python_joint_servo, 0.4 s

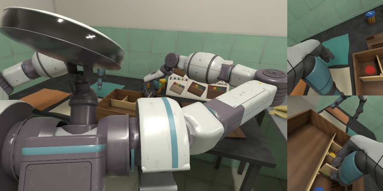R joints -32 113 75 110 116 -55 -30, 702 -249 882, 3 3 -100, 40 92 4, 0, tips 22 47 153, 31 66 154, 7 67 154. L joints 127 36 -70 113 60 -97 70, 758 39 947, 0 0 -100, -100 0 0, 119, tips 22 14 152, 30 -130 154, 6 -130 154. Torso joints 225. Base. Camera -237 -115 1334, 90 -9 -43, -9 -100 3
right.servo_j([-0.550, 1.966, 1.305, 1.928, 2.021, -0.957, -0.530])
right.gripper.move(0.000)
right.move_thumb(0.022, 0.047, 0.153)
right.move_index(0.031, 0.066, 0.154)
right.move_middle(0.007, 0.067, 0.154)
left.servo_j([2.213, 0.621, -1.219, 1.972, 1.039, -1.700, 1.217])
left.gripper.move(0.119)
left.move_thumb(0.022, 0.014, 0.152)
left.move_index(0.030, -0.130, 0.154)
left.move_middle(0.006, -0.130, 0.154)
torso.move(0.225)
base.move(0.000, 0.000, 0.000)

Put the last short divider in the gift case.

right.servo_j([-0.555, 1.964, 1.301, 1.927, 2.020, -0.947, -0.534])
right.move_thumb(0.026, 0.081, 0.137)
right.move_index(0.028, 0.044, 0.144)
right.move_middle(0.006, 0.054, 0.148)
